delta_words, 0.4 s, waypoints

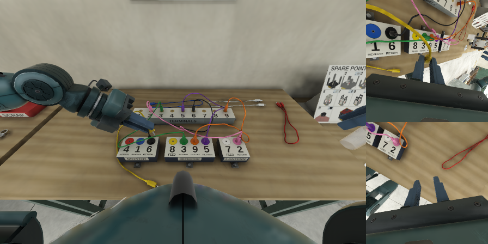R 413 216 215, -23 94 27, 75 0 66, 30. L -103 260 234, 67 72 16, 74 -67 -9, 14. Base. Head 0 46. Camera 432, 0 72 70, 100 0 0

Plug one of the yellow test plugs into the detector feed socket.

R right 0 L right 26 down 2 away 31 tipaway 19 cw 18 tipleft 5 close 13 B500500500 E501500
